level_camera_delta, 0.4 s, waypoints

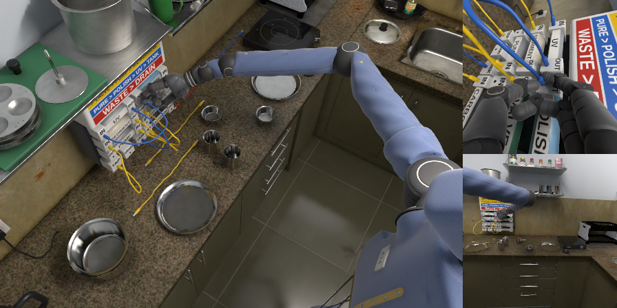R -326 1169 1026, -91 33 -26, -36 -93 7, 0, tips 0 -11 170, 15 12 178, -15 -25 119. Base. Camera 1502, 0 83 55, 100 0 0

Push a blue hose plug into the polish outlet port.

R495500504500501500500t500503496i500483493m500500500 B500500500
